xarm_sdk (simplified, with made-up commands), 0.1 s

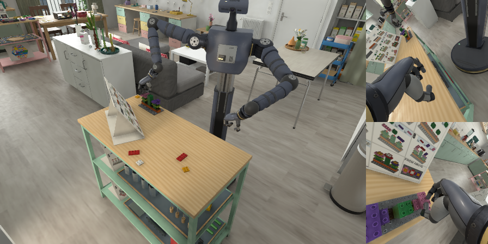R 265 -550 106, 0 0 -100, 32 -95 0, 3, tips 18 32 107, 19 56 108, 6 43 74, -10 40 66, -21 39 59. L 517 125 113, 0 0 -100, 50 87 0, 24, tips 17 -19 107, 16 -74 108, 6 -43 74, -10 -40 66, -21 -39 59. Base. Camera 1620 146 893, -79 -23 -57, -29 96 3
right.set_servo_cartesian([265.4, -549.9, 105.9, -179.9, 0.0, 18.5])
right.set_gripper_position(26)
right.move_thumb(17.7, 31.8, 106.6)
right.move_index(18.6, 56.3, 107.8)
right.move_middle(6.5, 43.2, 73.9)
right.move_ring(-9.9, 39.9, 66.2)
right.move_little(-21.2, 39.2, 59.3)
left.set_servo_cartesian([516.8, 124.8, 112.7, -179.9, 0.2, 150.1])
left.set_gripper_position(216)
left.move_thumb(16.6, -19.4, 106.6)
left.move_index(16.3, -74.3, 108.0)
left.move_middle(6.4, -43.2, 74.4)
left.move_ring(-10.2, -40.3, 65.8)
left.move_little(-21.5, -38.8, 59.5)
base.move(0.0, 0.0, 0.0)

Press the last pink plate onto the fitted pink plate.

right.set_servo_cartesian([266.9, -548.7, 106.3, -179.8, -0.5, 45.3])
right.set_gripper_position(0)
right.move_thumb(17.7, 34.4, 106.5)
right.move_index(19.6, 51.8, 107.9)
right.move_middle(6.5, 43.6, 73.4)
right.move_little(-20.9, 39.3, 59.4)
left.set_servo_cartesian([517.6, 124.4, 112.3, -179.9, 0.2, 150.1])
left.set_gripper_position(220)
left.move_thumb(16.5, -19.4, 106.5)
left.move_index(16.2, -74.5, 108.1)
left.move_middle(5.7, -43.8, 73.7)
left.move_ring(-10.3, -39.9, 66.3)
left.move_little(-20.7, -39.1, 59.5)
